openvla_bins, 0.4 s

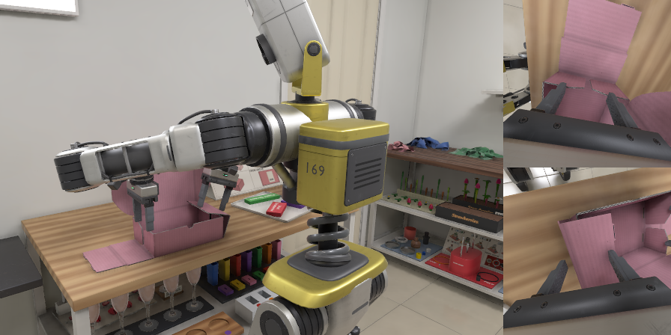R -129 122 1243, -29 96 2, -75 -21 -63, 76. L -311 157 1108, -1 97 25, -61 -20 77, 76. Base. Camera 505, 1 -97 -24

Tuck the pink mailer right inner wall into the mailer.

113 133 118 129 129 128 108 128 128 128 128 128 129 159 128 128 128
